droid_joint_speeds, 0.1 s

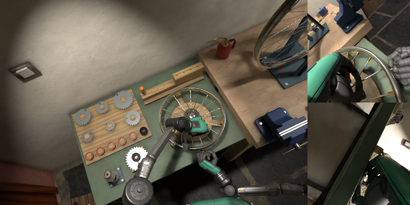R joints 45 21 -100 90 -53 -58 27, 471 57 9, 96 -21 -17, 22 98 0, 0, tips 17 35 106, 19 55 108, 6 44 67, -10 40 60, -21 40 54. L joints 92 33 -113 72 -42 47 111, 532 86 81, -3 -3 -100, -10 99 -3, 0, tips 18 -38 106, 19 -51 108, 6 -44 65, -10 -43 57, -21 -41 52. Torso joints 331. Base. Camera 250 218 1181, 40 5 -91, -12 -99 -11

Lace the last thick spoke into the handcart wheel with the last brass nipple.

[0.01, 0.01, 0.01, 0.04, 0.02, 0.00, -0.03, 1.00, 0.000, 0.000, 0.000, 0.000, 0.000, 0.000, 0.000, 0.010, -0.008, 0.001, 0.008, -0.014, -0.004, 0.008, -0.012, 0.00, 0.00, 0.00, 0.00, 0.00, 0.00, 0.00, 1.00, 0.000, 0.000, 0.000, 0.000, 0.000, 0.000, 0.000, 0.000, 0.000, 0.000, 0.000, 0.000, 0.000, 0.000, 0.000, 0.000, 0.000, 0.000, 0.00]
